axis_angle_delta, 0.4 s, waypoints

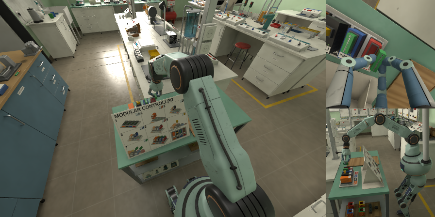R 648 17 130, 16 2 -99, -1 -100 -2, 8, tips 0 -18 145, 5 7 143, -5 7 143. Base. Camera 44 184 728, 60 -22 -77, -35 -94 0

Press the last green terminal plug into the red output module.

position: -0.3 1.9 -0.7; rotation: 0.42 -0.45 -0.79 1.1; gripper: 3.5; thumb: 0.0 3.4 -2.2; index: -3.1 -2.3 -3.5; middle: 3.1 -2.3 -3.5
